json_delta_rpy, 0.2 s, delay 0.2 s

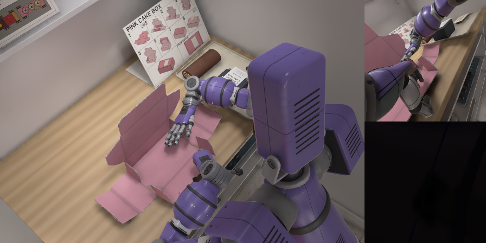R 476 -120 28, -50 38 -78, 4 91 41, 30, tips 56 104 74, 27 144 97, 4 154 102, -18 145 97. L 352 -51 40, 10 -6 -99, -84 53 -12, 26, tips 16 -19 107, 16 -75 108, 6 -44 75, -10 -40 65. Base. Camera 0 474 1178, 39 -45 -80, -78 -63 -2

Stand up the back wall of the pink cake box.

{"left": {"position": {"x": -0.2, "y": -0.2, "z": -0.4}}}
